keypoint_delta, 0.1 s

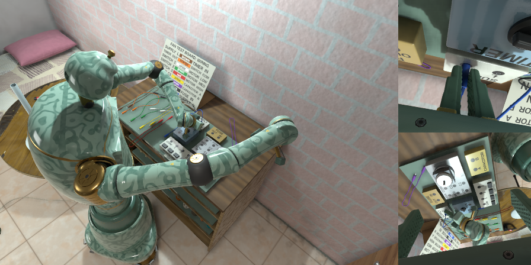R 247 769 557, -27 92 28, -73 0 -68, 110. L 85 1080 955, 46 71 54, -77 1 64, 9. Base. Camera 1948, 6 77 63, 100 -7 0

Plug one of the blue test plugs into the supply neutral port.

R500500500 L499500500508499494494499505 B500500500
